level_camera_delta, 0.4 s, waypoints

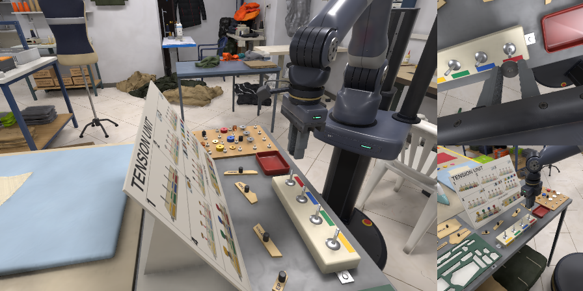R 175 292 481, 0 100 1, -18 -1 98, 24. Base. Camera 419, -1 50 87, 100 2 0

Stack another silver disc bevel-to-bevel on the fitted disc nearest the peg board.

R501526500501501500494 B500500500
